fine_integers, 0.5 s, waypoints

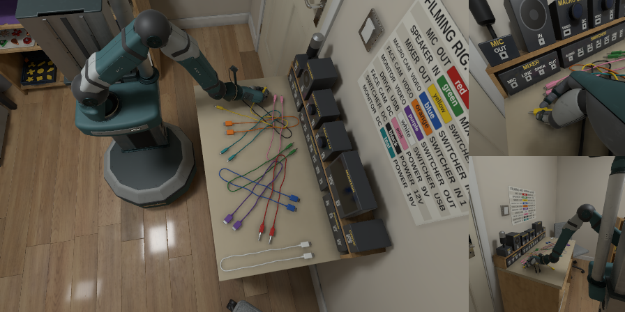R 14 645 14, -57 62 -55, 73 68 0, 0, tips 15 38 124, 18 58 125, 7 44 69. Base. Camera 692 362 996, -37 10 -92, 17 99 4
1407,64463,1351,-8736,-20047,-4777,0,1503,3806,12402,1806,5763,12525,659,4383,6892,0,0,0

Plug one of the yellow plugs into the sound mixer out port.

1893,63949,4296,-8831,-20018,-4823,0,1861,6195,11381,2066,3541,11491,660,4384,6508,-4,0,-4
